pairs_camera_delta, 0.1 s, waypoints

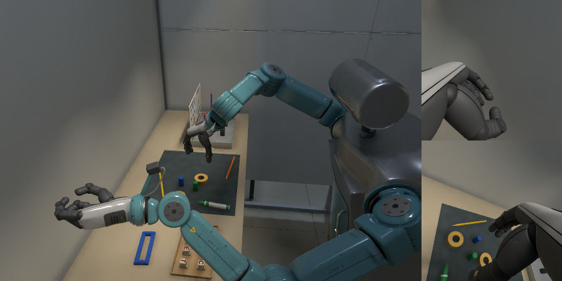R -40 46 1026, 1 86 50, -76 -32 56, 72, tips 15 3 125, 21 90 126, 4 90 125. L -295 113 645, -84 -32 43, 54 -44 72, 7, tips 18 -31 106, 18 -63 108, 6 -44 74. Base. Camera 776, -1 -87 -50

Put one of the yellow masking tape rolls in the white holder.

R: position x=-48 y=+63 z=+59 rotation rx=-0.2 ry=+1.9 rz=+1.7 grip=+1 thumb thumb_x=+0 thumb_y=+0 thumb_z=+0 index index_x=+0 index_y=+0 index_z=+0 middle middle_x=+0 middle_y=+0 middle_z=+0 | L: position x=+0 y=+0 z=+0 rotation rx=+0.2 ry=-0.1 rz=+0.1 grip=+1 thumb thumb_x=+0 thumb_y=+0 thumb_z=+1 index index_x=+0 index_y=+0 index_z=+0 middle middle_x=+0 middle_y=+0 middle_z=+0 | base forward=+0 left=+0 turn_left=+0.0
